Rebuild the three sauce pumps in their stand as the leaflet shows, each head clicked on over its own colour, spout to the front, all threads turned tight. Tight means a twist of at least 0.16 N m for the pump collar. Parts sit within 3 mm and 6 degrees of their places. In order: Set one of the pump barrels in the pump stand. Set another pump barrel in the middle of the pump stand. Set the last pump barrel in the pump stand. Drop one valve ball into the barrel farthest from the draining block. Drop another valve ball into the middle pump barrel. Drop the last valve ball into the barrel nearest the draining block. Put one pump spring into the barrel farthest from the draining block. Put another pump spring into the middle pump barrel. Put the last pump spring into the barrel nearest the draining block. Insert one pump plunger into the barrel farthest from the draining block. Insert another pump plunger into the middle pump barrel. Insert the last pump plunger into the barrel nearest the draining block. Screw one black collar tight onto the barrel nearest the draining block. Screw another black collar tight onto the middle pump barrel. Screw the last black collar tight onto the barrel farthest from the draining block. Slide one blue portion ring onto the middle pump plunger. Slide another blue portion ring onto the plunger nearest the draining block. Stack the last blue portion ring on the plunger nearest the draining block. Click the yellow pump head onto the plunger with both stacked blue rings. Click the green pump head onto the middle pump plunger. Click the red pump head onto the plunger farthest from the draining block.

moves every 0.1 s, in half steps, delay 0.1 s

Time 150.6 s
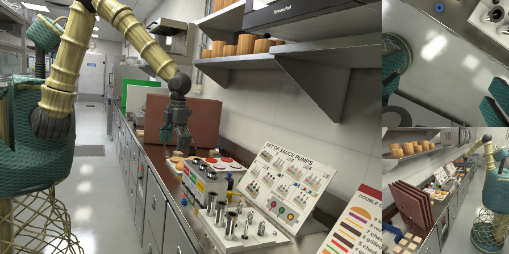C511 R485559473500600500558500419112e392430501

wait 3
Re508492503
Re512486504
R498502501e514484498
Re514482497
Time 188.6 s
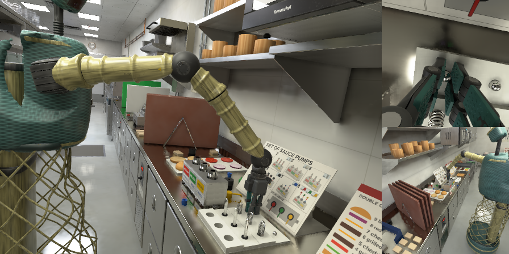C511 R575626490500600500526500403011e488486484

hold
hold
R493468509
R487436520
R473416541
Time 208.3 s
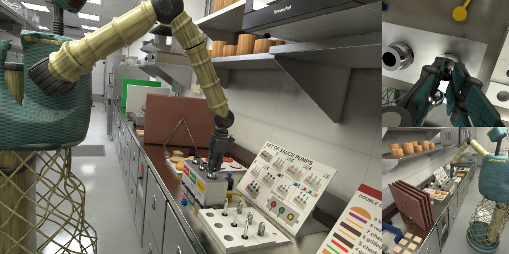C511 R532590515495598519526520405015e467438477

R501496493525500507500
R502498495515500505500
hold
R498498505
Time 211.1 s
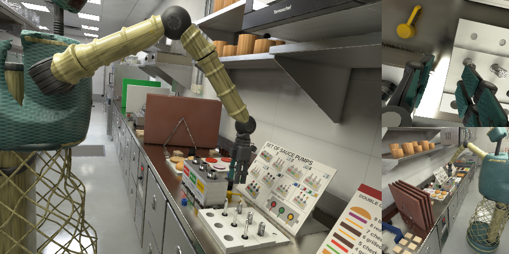C511 R557596496499600501526501403044e475449485

R513570441
R510578461
R506572483
R499556498
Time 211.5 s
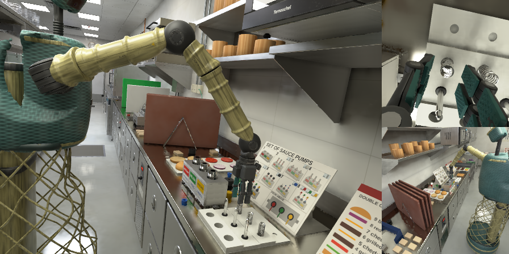C511 R560612484499600501526501403044e480462477

R497528503
R497508503499500498500
hold
hold
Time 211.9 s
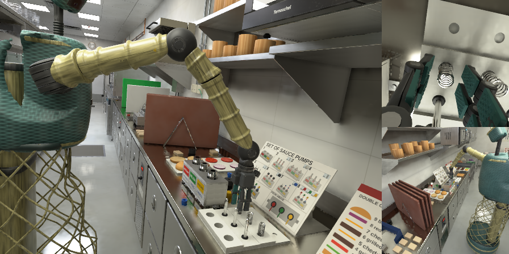C511 R560617484500600500526500403044e482468478

R500502500
R499506498500500500466
hold
hold
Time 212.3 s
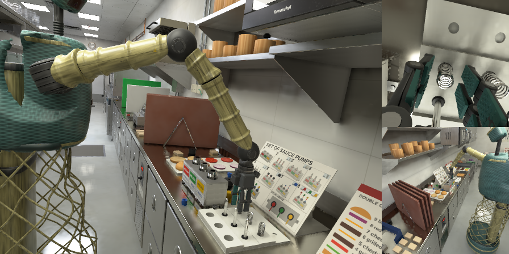C511 R560618484500600500526500403040e482469478

hold
hold
hold
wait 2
R498468501
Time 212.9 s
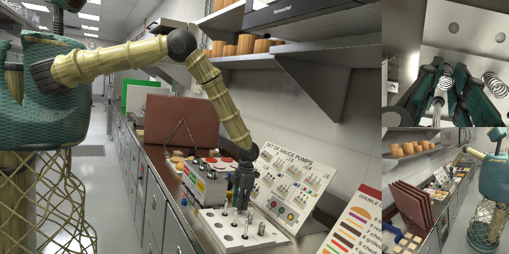C511 R560618484500600500526500403019e483469478

R498436505
R492412518
R484410535e472430511
R478414552
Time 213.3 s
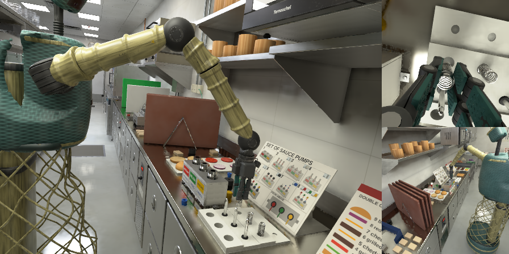C511 R558604486501600501526500403019e479460478

R472422565
R467428574
R462434578
R458444584
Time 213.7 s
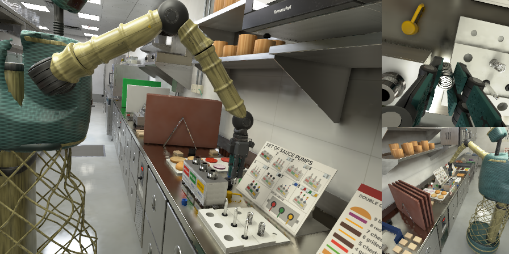C511 R552588501501600500526500403019e472444485

R455454587
R451464591
R446472591
R444478590
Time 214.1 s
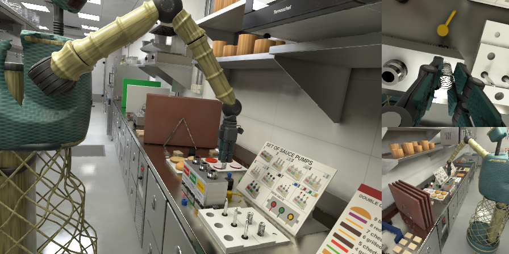C511 R542579519500600500526500403019e466433497

R443482588
R439484589
R439484589
R440488587
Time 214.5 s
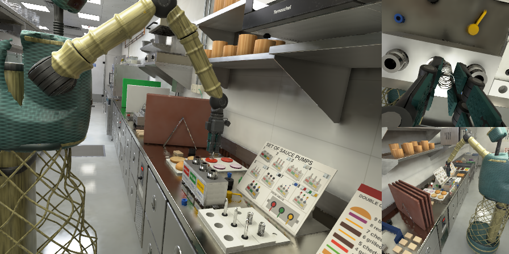C511 R529575539501600500526500403019e459425511

R440492587
R443508579
R454522568
R473530539
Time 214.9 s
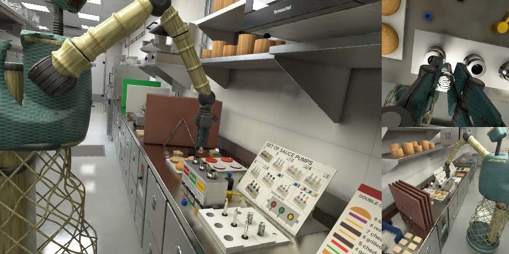C511 R517575557501600500526500403019e452422524

R490528513
R498518501
hold
R500498500
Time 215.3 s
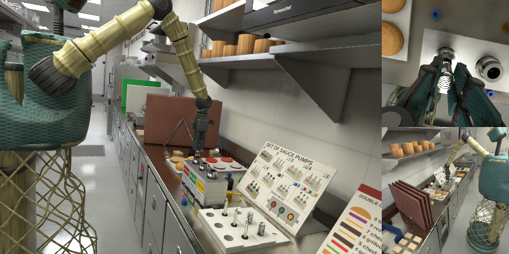C511 R515580560500600500526500403019e453424529

hold
R500500500
R503506501
R503512503
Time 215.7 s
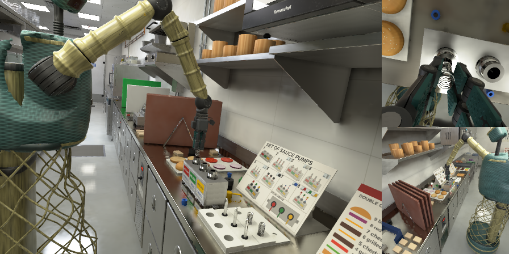C511 R515580560500600500526500403019e453424529

R502514504
R501514502
R500512500
R500510500
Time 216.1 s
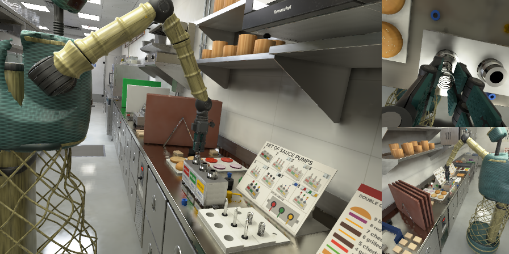C511 R515583561500600500526500403019e455427530

R500506500
R498502501
hold
hold
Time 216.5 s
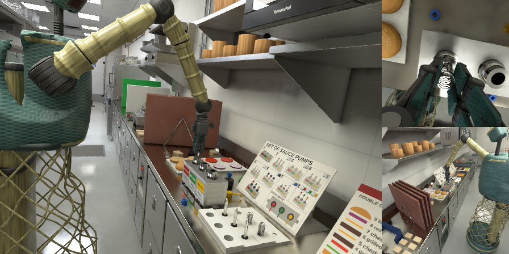C511 R515585561500600500526500403019e455428530

R500512500
R500526500
R500532500
R498526501500500500519
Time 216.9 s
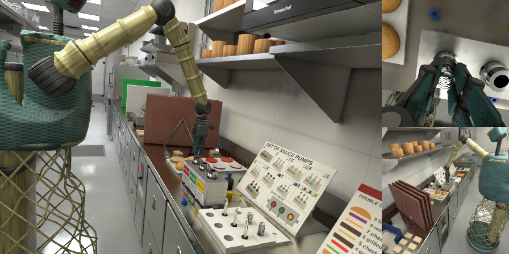C511 R515588561500600500526500403019e457429531

R498514501
hold
hold
hold
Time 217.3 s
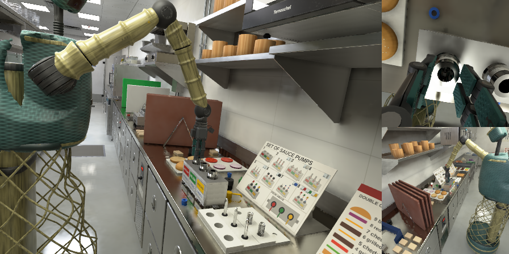C511 R515591561500600500526500403038e458432532

hold
R513480478e501490471
R527464450
R543468424
R551484408
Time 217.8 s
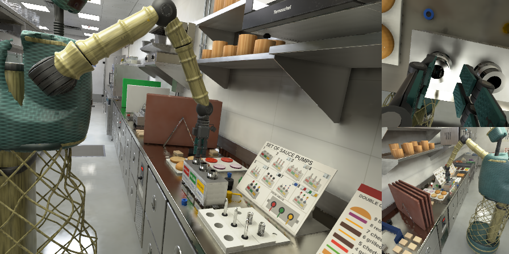C511 R518587556500600500526500403038e458430526

R556494404
R558498403500500500503
R554502405
R556502404
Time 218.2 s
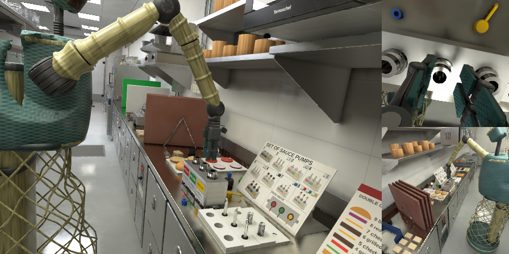C511 R530585535500600501526501403041e463431510

R556504404
R559506405
R559510407
R560512409497500499503
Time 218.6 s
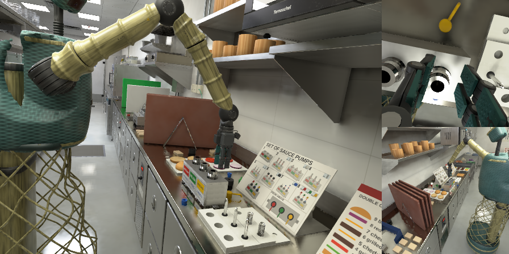C511 R542586514500600501526501403041e468436495

R552524410
R546538410
R544544407
R542544407
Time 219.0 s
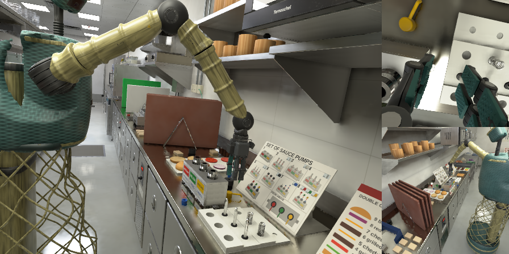C511 R554591494499600500526500403044e473446483

R540548408
R536552414
R532560429
R524568447
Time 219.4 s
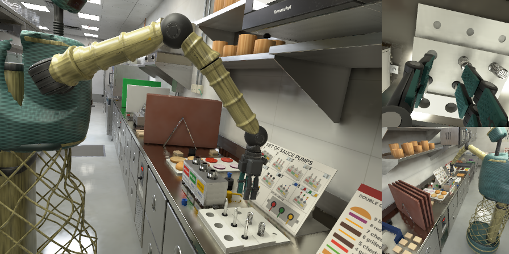C511 R563602474499600500526500403044e478460471

R512568471
R503558492
R498532505
hold
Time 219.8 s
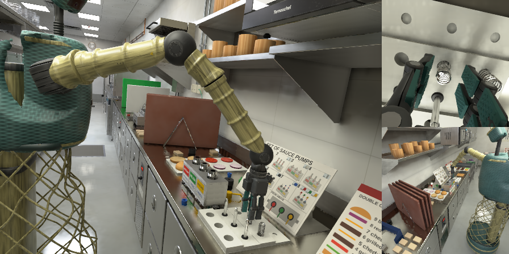C511 R567616466499600500526500403044e482473467

hold
R498498501
hold
R500502500
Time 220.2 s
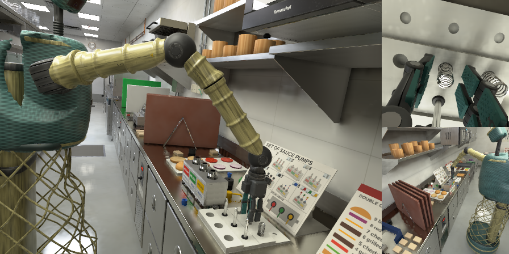C511 R566617466500600500526500403044e482474468

R498502501500500500466
R496502502
hold
hold
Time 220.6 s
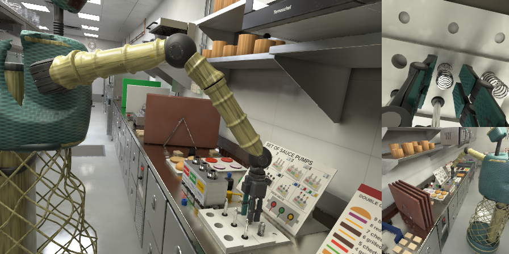C511 R566618466500600500526500403025e482474468

hold
hold
R500468500e491478489
R497436503e482452488
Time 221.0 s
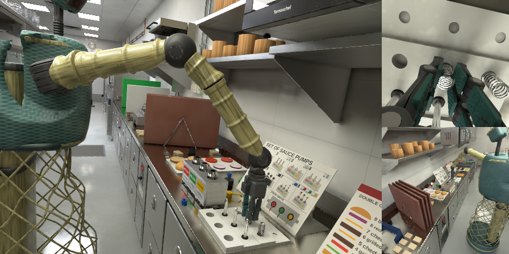C511 R566618466500600500526500403019e482474468

R487414520e477430503
R472412542e475420519
R461416563e472412531
R452428573e471418540
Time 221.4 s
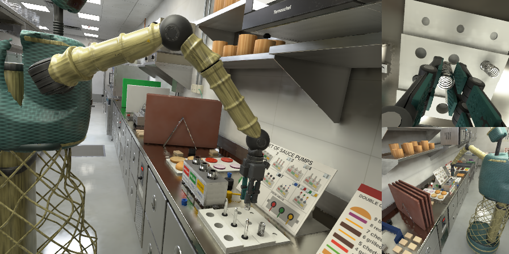C511 R562600472501600500526500403019e478460468

R450436579e471424546
R449440581501500502500e469430547
R450444585
R450448589
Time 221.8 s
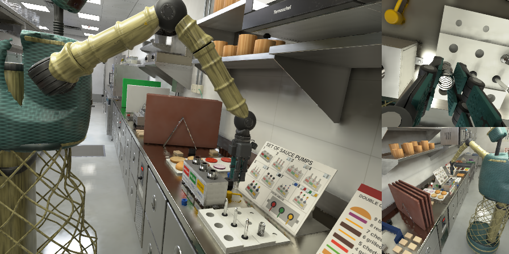C511 R551587489501600500526500403019e471443477

R449458594
R448468596
R447474597
R446476595
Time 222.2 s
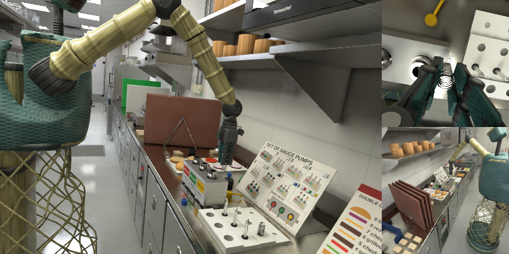C511 R541578509501600500526500403019e464431490

R444478596
R441484595
R445498589
R454514577
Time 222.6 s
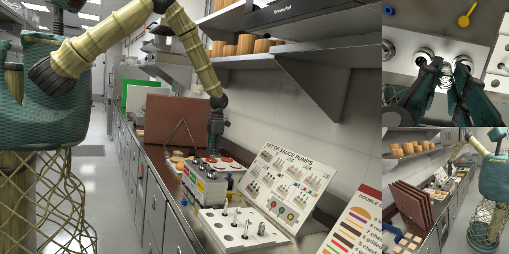C511 R528574530501600500526499403019e458424504

R474528547
R491530515
R498520501
hold
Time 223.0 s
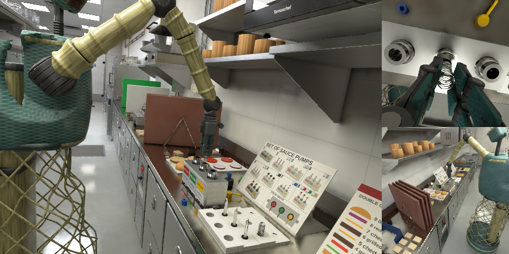C511 R523580538500600500526500403019e458425513

hold
hold
hold
hold
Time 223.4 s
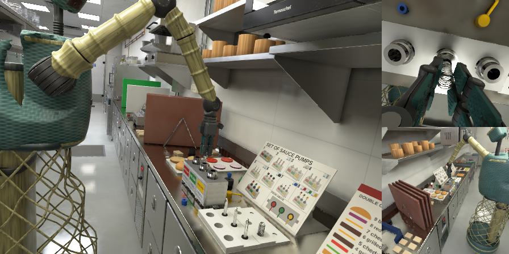C511 R523580538500600500526500403019e458425513

R501500497
R501500497
R500500500
hold
hold
